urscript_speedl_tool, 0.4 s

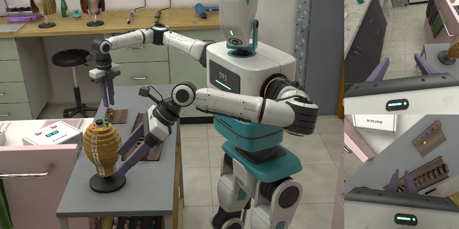R -322 827 1796, 0 100 0, 72 0 70, 20. L -175 669 1069, -70 71 -7, -9 1 100, 91. Base. Camera 994, -2 45 89, 100 6 0

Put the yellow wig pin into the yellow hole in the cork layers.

speedl(in_tool([0.114, 0.082, 0.066, 0.00, -0.02, 0.71]), a=5) # right
rq_move(215) # right
speedl(in_tool([0.000, 0.000, 0.000, 0.00, 0.00, 0.00]), a=5) # left
rq_move(74) # left
set_base([0.000, 0.000, 0.000])
